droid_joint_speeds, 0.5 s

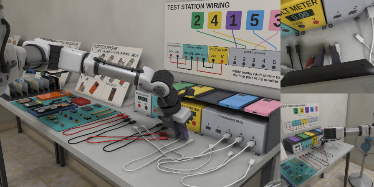R joints -33 88 104 105 -59 -62 -64, 793 -186 19, 44 -14 -89, -30 -95 1, 22. Torso joints 644. Camera -11 -479 407, 84 47 -27, 49 -87 -1

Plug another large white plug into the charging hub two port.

[0.00, -0.01, 0.01, -0.01, 0.01, 0.00, 0.00, 1.00, 0.000]
